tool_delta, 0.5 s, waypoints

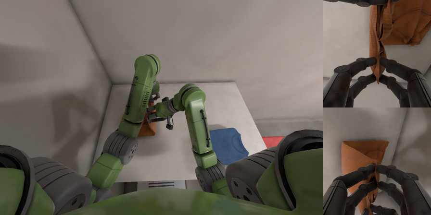R -54 528 273, -63 77 8, -76 -61 -23, 0, tips 18 -10 145, 18 5 143, -18 8 144, -18 -7 144. L -62 528 401, -5 98 20, -99 -2 -13, 1, tips 18 10 144, 18 -8 143, -18 -8 144, -18 8 144. Base. Head -3 58. Camera 742, 0 85 53, 100 0 0

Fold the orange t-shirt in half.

R503537552496500501500t500520489i500475486m500473485r500525485 L504564520502502500499t500481490i500524486m500525485r500475485 B500500500
